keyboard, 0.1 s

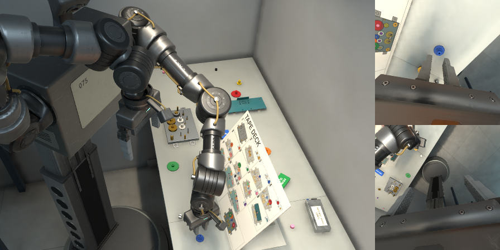R -102 677 610, 0 100 0, -48 0 -88, 110. L 56 1173 642, -1 100 1, -86 0 -52, 24. Base. Camera 1231, 1 72 70, 100 -1 0

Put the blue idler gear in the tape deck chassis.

L> s1
